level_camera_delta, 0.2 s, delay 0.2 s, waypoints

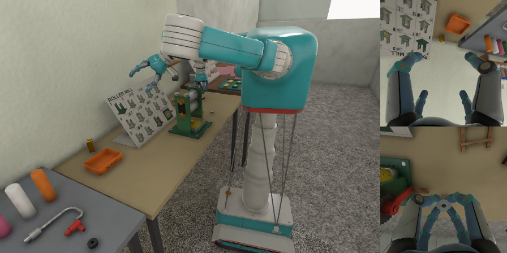R 46 468 1290, -1 100 0, 92 1 39, 22, tips 0 -18 122, 18 0 122, 0 18 122, -17 0 122. L -211 238 839, -77 63 7, 38 55 -75, 103, tips 0 59 123, 59 0 123, 0 -58 124, -59 0 123. Base. Camera 619, -3 49 87, 100 6 0

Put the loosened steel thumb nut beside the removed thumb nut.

R510560510500534500486t500510495i482497490m500483491r517498491 L500501500500500500501t500500500i500500500m500500500r500500500 B500500500
